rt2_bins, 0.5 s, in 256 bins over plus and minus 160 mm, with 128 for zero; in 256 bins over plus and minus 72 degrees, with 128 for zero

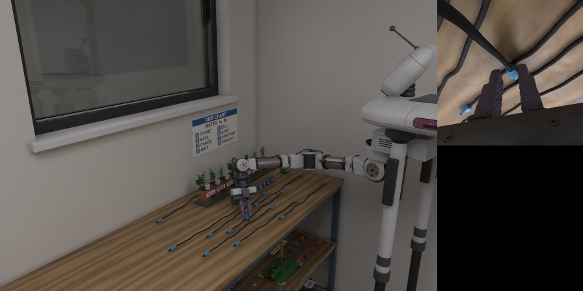R 664 357 885, -35 18 -92, -44 -90 -1, 20. Base. Camera -434 1386 1660, 75 -60 -28, -63 -77 -3

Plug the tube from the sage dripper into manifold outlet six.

0 128 128 125 128 128 128 209 128 128 128
